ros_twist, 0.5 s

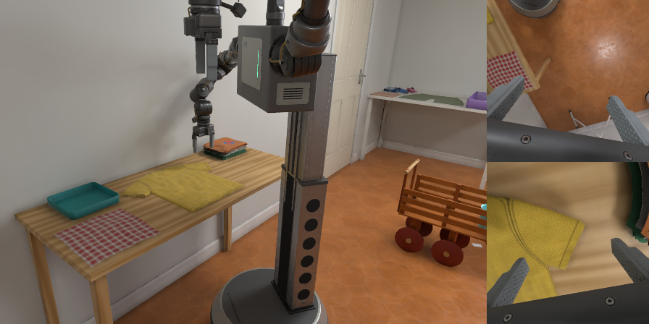R 214 -482 96, 1 2 -100, -82 -57 -2, 110. L 384 422 593, 0 0 -100, 0 100 0, 110. Base. Camera 552 1235 692, -29 -89 -36, -95 30 3

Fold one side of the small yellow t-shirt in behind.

right_twist: {linear: {x: -0.005, y: -0.007, z: 0.000}, angular: {x: -0.02, y: 0.01, z: -0.01}}
right_gripper: {position: 0.110}
left_twist: {linear: {x: 0.000, y: 0.000, z: 0.000}, angular: {x: 0.00, y: 0.00, z: 0.00}}
left_gripper: {position: 0.110}
cmd_vel: {linear: {x: 0.000, y: 0.000}, angular: {z: 0.000}}
